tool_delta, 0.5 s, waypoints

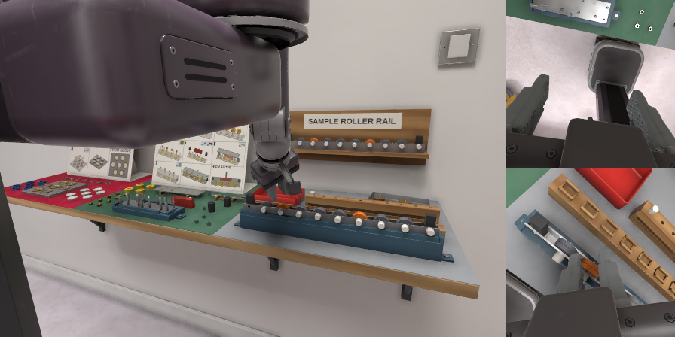R 51 218 651, 10 78 62, 84 -39 37, 22. L -305 16 715, 0 100 0, 91 0 -41, 94. Base. Camera 326, -1 24 97, 100 4 0

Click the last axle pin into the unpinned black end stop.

R522599542503523374500 L500500500500500500500 B500500500
